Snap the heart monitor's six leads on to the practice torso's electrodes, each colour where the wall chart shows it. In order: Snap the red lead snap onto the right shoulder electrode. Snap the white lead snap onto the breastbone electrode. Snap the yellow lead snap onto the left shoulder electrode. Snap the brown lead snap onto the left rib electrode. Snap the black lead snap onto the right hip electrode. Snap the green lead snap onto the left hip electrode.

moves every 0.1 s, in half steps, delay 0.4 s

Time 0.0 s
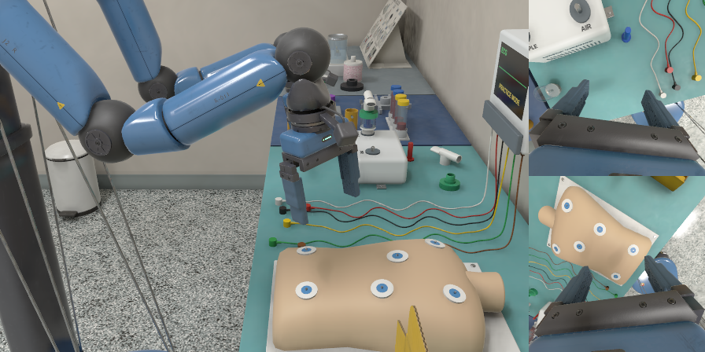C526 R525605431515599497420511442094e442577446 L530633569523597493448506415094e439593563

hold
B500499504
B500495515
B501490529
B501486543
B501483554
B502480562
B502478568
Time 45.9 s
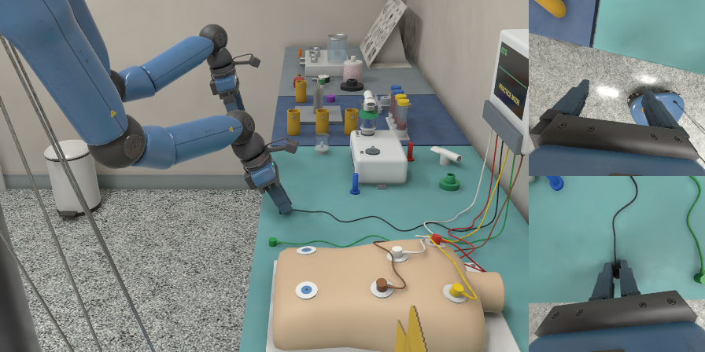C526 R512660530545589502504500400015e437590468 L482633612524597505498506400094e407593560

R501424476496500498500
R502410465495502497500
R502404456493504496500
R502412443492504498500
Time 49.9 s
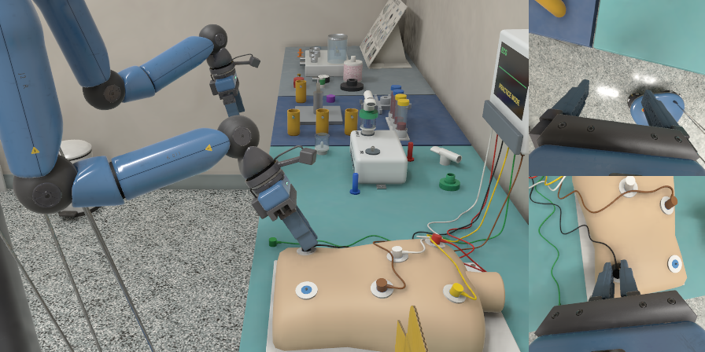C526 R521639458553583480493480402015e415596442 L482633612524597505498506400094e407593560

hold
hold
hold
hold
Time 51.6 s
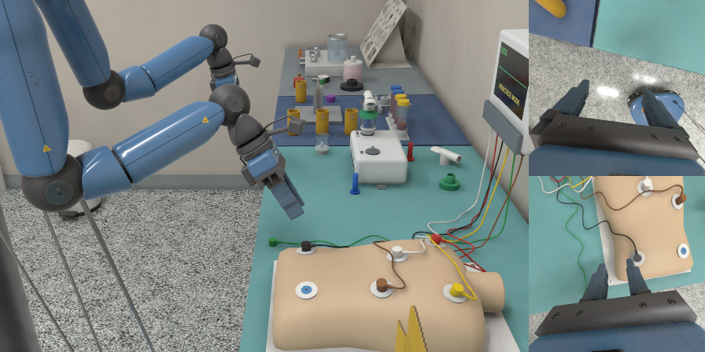C526 R514629473550585484493486401034e418596443 L482633612524597506498506400094e407593560

R487564534508502502500
R491548522504500502500
R495524511
hold
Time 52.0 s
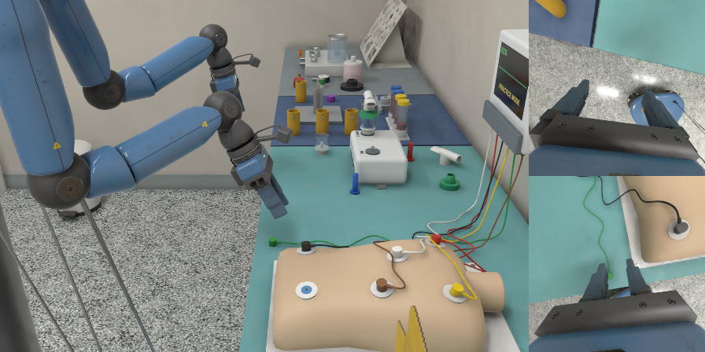C526 R508641490546589493491496400034e419596445 L482633612524597506498506400094e407593560

R500500500
hold
R500502500
R500514500
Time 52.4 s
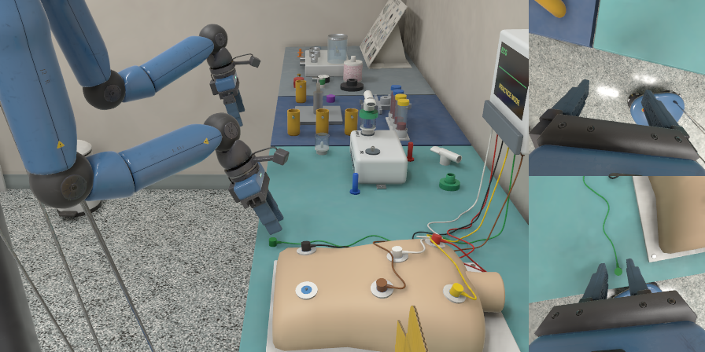C526 R506651495544589495491499400034e420596445 L482633612524597506498506400094e407593560

R500526500
R500530500
R500530500
R498524499
R498518499
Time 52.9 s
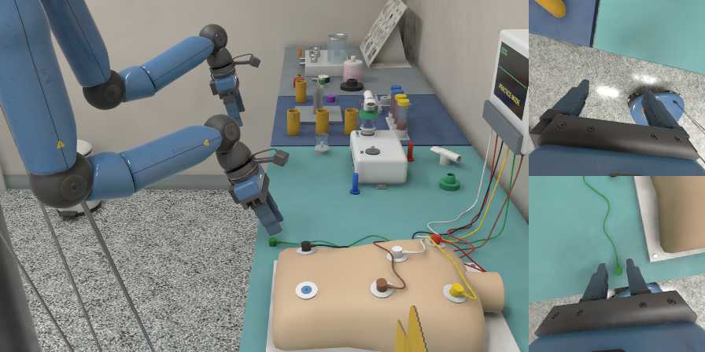C526 R506654495544590495491500400034e420596445 L482633612524597506498506400094e407593560

hold
R500502500
hold
hold
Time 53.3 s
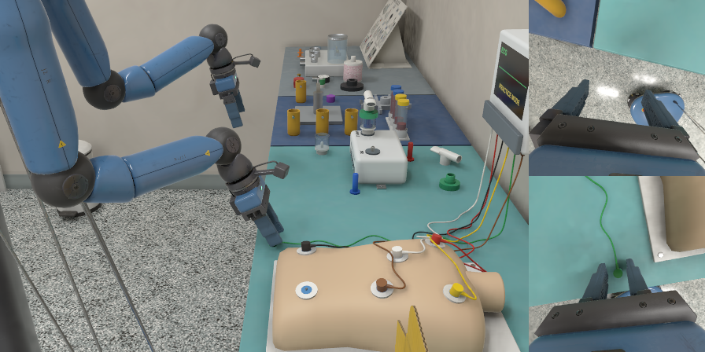C526 R506659495544589496491500400034e420596446 L482633612524597506498506400094e407593560

R500498500502500501466
hold
hold
hold
hold
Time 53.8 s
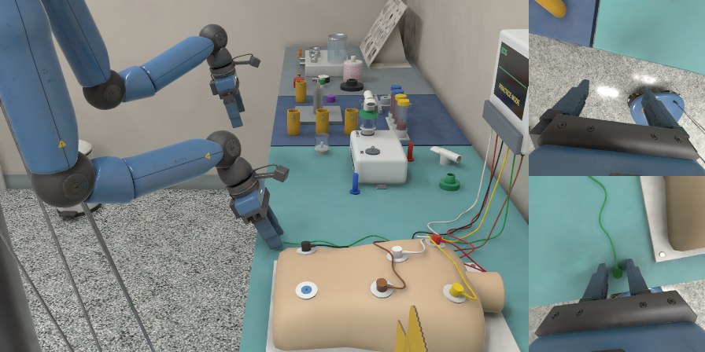C526 R506660495544590496491500400034e420596446 L482633612524597505498506400094e407593560

hold
hold
hold
R499490497
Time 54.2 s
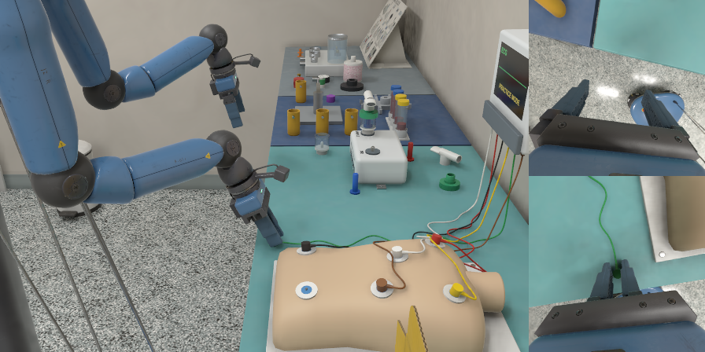C526 R506660495544590496491500400016e420596446 L482633612524597506498506400094e407593560

R500472491
R502448483501502498500
R503426477501506498500
R503412468504510497500
R503406459506510496500
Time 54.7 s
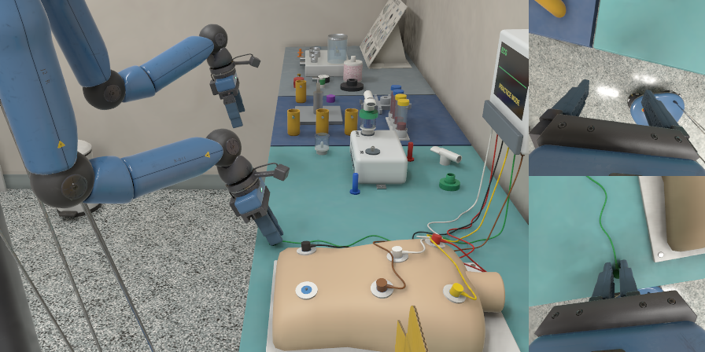C526 R506657495544590496491500400015e419596445 L482633612524597505498506400094e407593560

R504412444508512497500
R505424428508514497500
R507442414506516496500
R507462403506516496500
